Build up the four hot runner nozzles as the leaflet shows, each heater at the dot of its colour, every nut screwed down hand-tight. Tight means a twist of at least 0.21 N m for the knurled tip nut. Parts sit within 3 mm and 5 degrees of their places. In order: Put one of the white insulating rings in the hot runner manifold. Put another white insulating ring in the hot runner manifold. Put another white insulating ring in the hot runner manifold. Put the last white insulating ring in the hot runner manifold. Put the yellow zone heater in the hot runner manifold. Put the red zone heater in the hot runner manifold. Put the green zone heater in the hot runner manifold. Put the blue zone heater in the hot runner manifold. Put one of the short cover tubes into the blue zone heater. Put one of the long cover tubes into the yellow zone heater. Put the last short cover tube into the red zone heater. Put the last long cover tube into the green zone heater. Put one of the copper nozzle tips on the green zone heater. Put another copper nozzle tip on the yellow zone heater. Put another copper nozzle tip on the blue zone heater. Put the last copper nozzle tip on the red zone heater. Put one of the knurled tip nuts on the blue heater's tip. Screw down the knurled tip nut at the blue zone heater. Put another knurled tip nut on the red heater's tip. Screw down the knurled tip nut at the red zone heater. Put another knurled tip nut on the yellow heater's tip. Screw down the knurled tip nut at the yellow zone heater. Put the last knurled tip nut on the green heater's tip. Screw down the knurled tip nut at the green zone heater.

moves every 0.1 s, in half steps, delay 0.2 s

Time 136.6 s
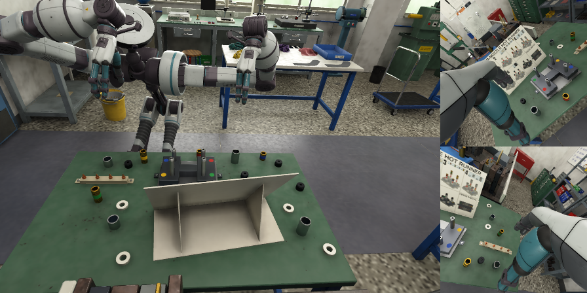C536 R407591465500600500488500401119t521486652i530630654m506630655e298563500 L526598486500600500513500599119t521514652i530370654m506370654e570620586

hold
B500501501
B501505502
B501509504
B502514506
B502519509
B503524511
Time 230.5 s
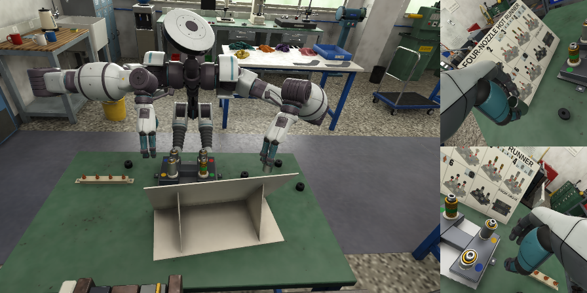C536 R444642440500600499509499400044t521526653i534590654m509590654e328604493 L551634429500600499543501590026t522465653i534420654m509417654e627638529

R500500500 L385472507
R500500500500500500500 L385474507
L386474505
L385472507
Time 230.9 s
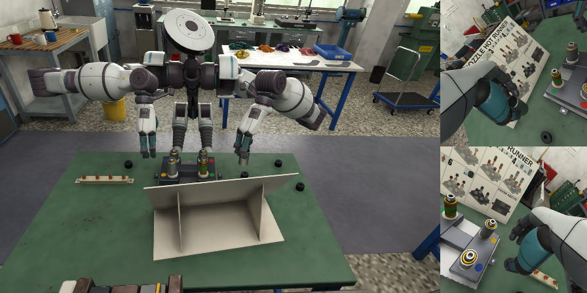C536 R444642440500600499508499400044t521526653i534590654m509590654e329604493 L528629431500600499543500590026t522465653i534420654m509417654e618636514

L388474506e436478425
L398480505
L412490505
L439502504499500502500
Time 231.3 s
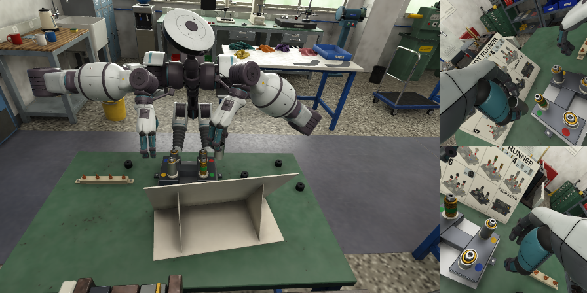C536 R443642440500600499508499400044t521526653i534590654m509590654e329604493 L505624432500600500543500590026t522465653i534420654m509417654e605634498

L465510504
L487510502
hold
hold
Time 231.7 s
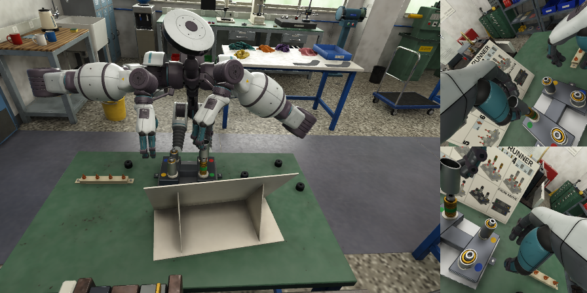C536 R443642440500600499508499400044t521526653i534590654m509590654e329604493 L494625433500600500543501590026t522465653i534420654m509417654e596632490

hold
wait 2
Lt500481495m500510497
hold
hold
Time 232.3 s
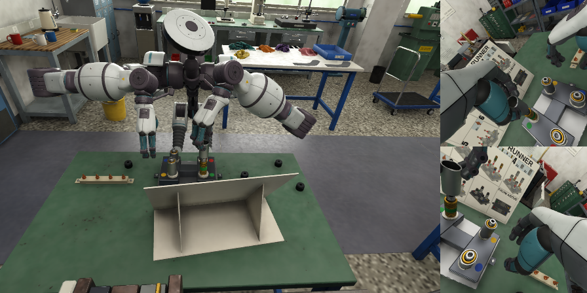C536 R443642440500600499508499400044t521526653i534590654m509590654e329604493 L494625433499600499543501590026t521465653i534420654m509417654e596633490

Rt500499500i500502501m500499500
Rt500491502i498512503m499490496
Rt500477502i495525502m498470472
Rt500467499i493531499m499468454
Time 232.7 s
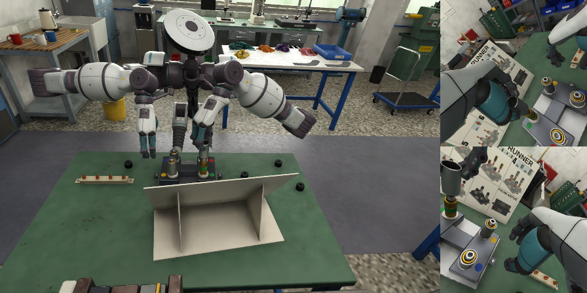C536 R443642440500600499508499400045t521525653i534592655m509589654e329604493 L494625433499600499543501590026t521465653i534420654m509417655e596633490

Rt500472497i491524496m503480453
Rt500482497i492514496m502492471
Ri495505498m500499485
Rt500497499m500499492
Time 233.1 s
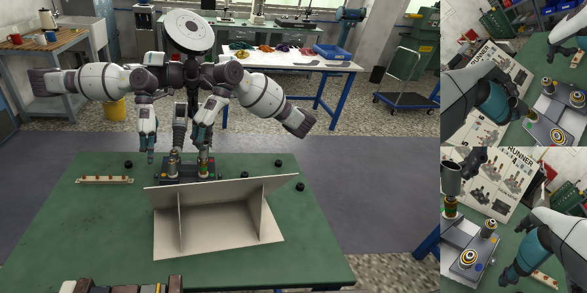C536 R443642440500600499508499400078t521492653i525625655m508556604e329604493 L494625433499600499543501590026t521465653i534420654m509417655e596633490

Rm500500495
R496500500t500504501i500496501 L499504502
R491502499t500507501i500492501 L501516503
R483506497t500510501i500490501 L501524503
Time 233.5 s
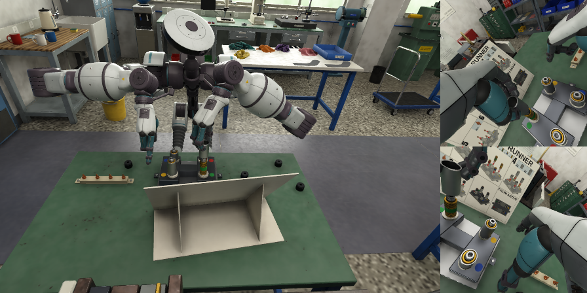C536 R443642440500600499508499400084t521487652i521628653m508555593e329604493 L494625433499600499543501590026t521465653i534420654m509417655e596633490

R474508493t500511500i500492499 L499526502i499508499m499511496
R463512491t500511500i500494498 L500528500
R453514492t500511500i500494499 L500530500
R447516491t500511500i500492500e464510544 L500536500
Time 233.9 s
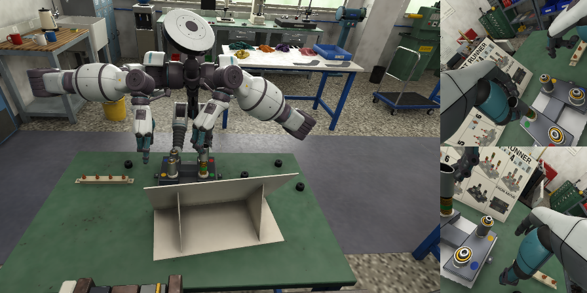C536 R439643439500600499508499400065t521499653i522614655m508554593e326606495 L493630433499600499543501590026t521465653i534420655m509417655e597635491

R442518490t500510497i500490496 L499550502
R441518489t501510491i501489491 L499558502
R442520488t502511484i502490486 L500556500
R440518487t502509483i502491485 L500544500e509518512
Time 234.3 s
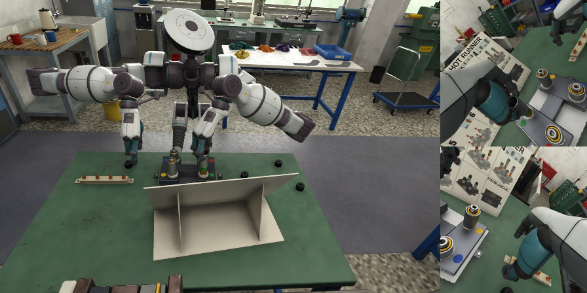C536 R428646437500600499508499400045t522513652i522602652m508554593e319608504 L493639434499600499543501590025t520465653i534420655m508417655e598640493

R439518488t501507489i502492490 L500530500
R441518489t501507495i502491495 L499518502
R441518489t500509499i501490499e472506549
R441518489t500508500i501490500
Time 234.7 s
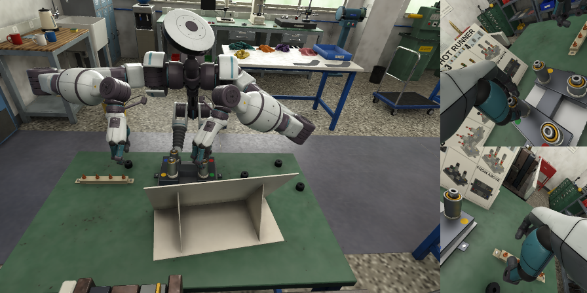C536 R416650435500600499508499400027t524525634i525590636m508554593e312612513 L493647433499600499543501590025t520465653i534420655m508417655e600645496

R440518487t500506500i501495500
R440518487t500505500i500496500
R440518487t500500499i500499500
R441518489i500495499m500500499
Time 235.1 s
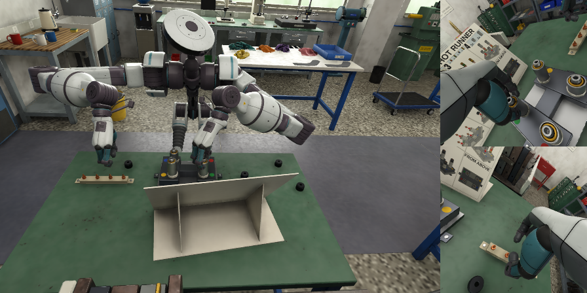C536 R404654432500600499508499400013t524534634i526580635m508554593e307614523 L493647434499600499543501590025t520465653i534420655m508417655e600645496

R441520489t500498500i500499500m501500500
R441518489t500503500m500500501
R444518489t500504500m500500501
R448518489t500505500
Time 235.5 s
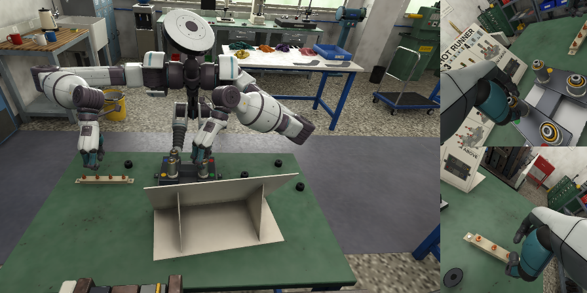C536 R392658430500600499508499400012t524534633i526577635m509554593e303617532 L493647434499600499543501590025t520465653i534420655m508417655e600645496

R454516491t501502499i501496499m500500499
R462512493t500499500i500499500
R469510493t500500499
R475508494t500501500i500502500
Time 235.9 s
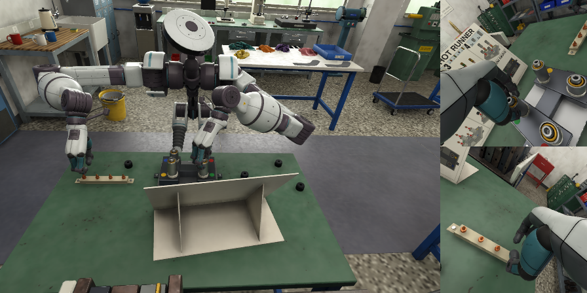C536 R382661428500600499508499400007t524538633i527576635m509554593e301618539 L493647434499600499543501590025t520465653i534420655m508417655e600645496

R483506497
R490502496t500501501i500501500
hold
hold
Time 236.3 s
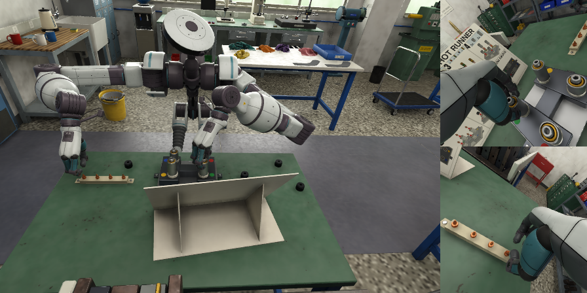C536 R377662427500600499508499400007t524538633i527577635m509554592e300619542 L493647434499600499543501590025t520465653i534420655m508417655e600645496

R500500500
hold
R500508500 Lt501490498i499504499m500506498
R500522500 Lt500501500i500501500m500501500
R500536500 Li500499500m500499500
R498542499 L501502498501502498500
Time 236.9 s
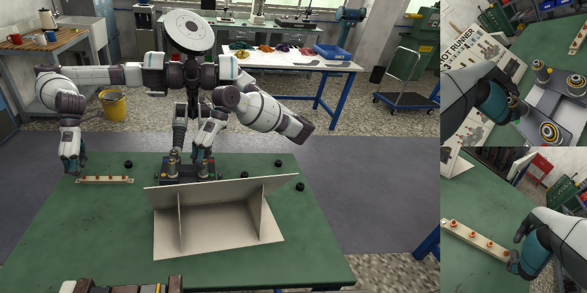C536 R377663427500600499508499400007t524539633i526578635m509554592e300619542 L493647434499600499543501590026t520465653i534420655m508417655e600645496

R498538499e499498502 L500494500t500500499i500498500m500499500
R500528500 L500478500500498500500m500499500
R500516500 L502456501t500504500i500494500m500495500
L505438503500500500500t501509500i500491499m500491499
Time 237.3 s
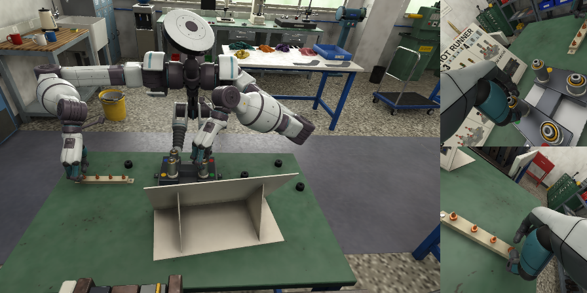C536 R377670427500600499508499400007t524539633i526578635m509554592e300620542 L493647434500600500544500590030t520467653i534418655m508415655e600645496

R500502500 L518438513500504500500t501507501m501494500
L540454527500506500500t501504500i500496500m501498500
L564478542500508500500m501502500
L580496554502508501500
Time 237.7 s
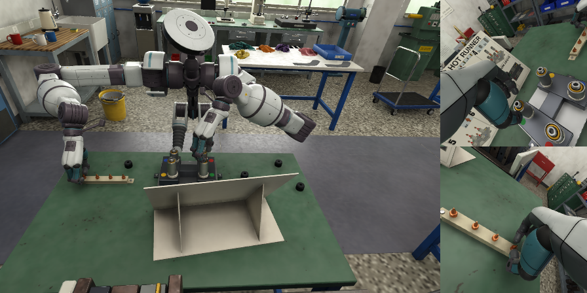C536 R377672427500600499508499400007t524539633i526578635m509554592e300619542 L495636435500600499544501590044t521474653i534410654m508408654e600639494

L588512559502510501500m500501500e581504594
L589520562502510501500
L589524562501510498500
L588526559501510498500i500501500
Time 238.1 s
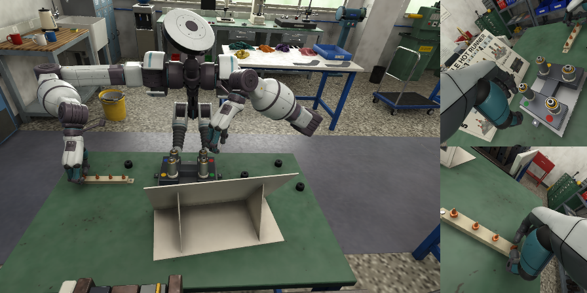C536 R377672427500600499508499400007t524539633i526578635m509554592e300619542 L509635444499600499549501587044t521474653i534409655m509410654e613639507

L583524556503510499500
L575522551502508501500
L558516540502506501500
L541512525
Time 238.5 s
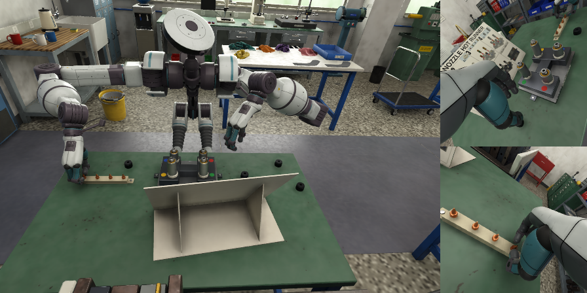C536 R377672427500600499508499400007t524539633i526578635m509554592e300619542 L527639456500600499555501583044t521474653i534410655m509410654e627639531

L522506514503502499500
L509504505
hold
L500502500500500500500
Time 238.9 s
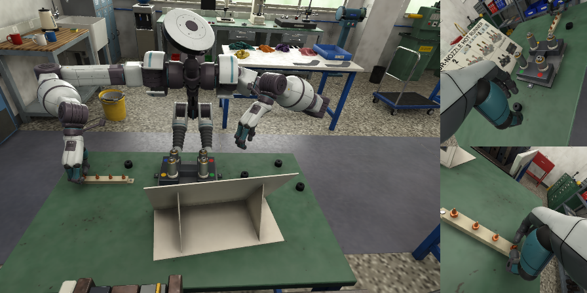C536 R377672427500600499508499400007t524539633i526578635m509554592e300619542 L536642463500600499558501582044t521475653i534410655m509410654e634637545

L500500500
hold
Rt500503500i500497500
Rt500505500i500495500
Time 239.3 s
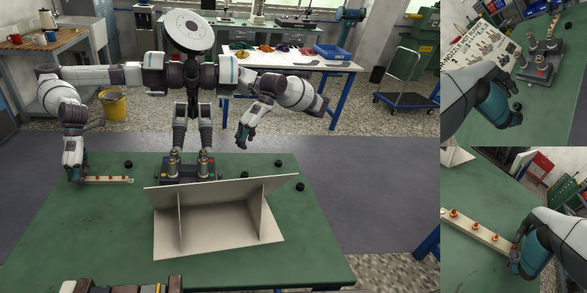C536 R377672427500600499508499400007t524539633i526578635m509554592e300619542 L536642463500600499558501581044t521475653i534410655m509410654e634637546

hold
Rt500504500i501495500m500500501
Rt500503500i501495500
Rt500498500i501495500
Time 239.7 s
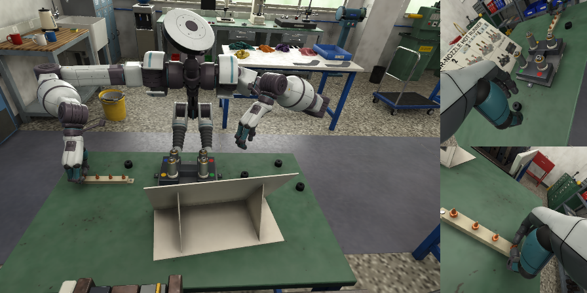C536 R377672427500600499508499400000t524543633i527573635m509554592e300619542 L536642463500600500558501581044t521475653i534410655m509410654e634637546

Rt500500499i500499499
Rt500503498i500498498m500500497
R500498500m500499496
R500488500t500505498i500497499
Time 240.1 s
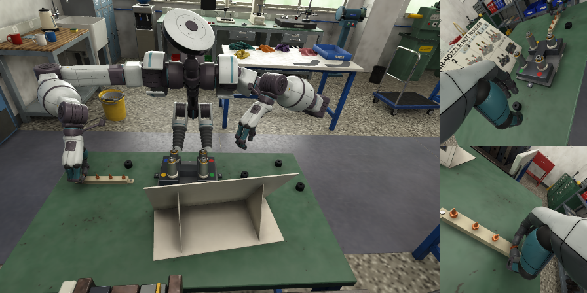C536 R377672427500600499508499400000t524542633i527570635m509554593e300619542 L536642463500600500558501581044t521475653i534410655m509410654e634637546

R500480500m500500496
R500476500m500500496
R502472501m500500496
R504466500500498500500m500500496
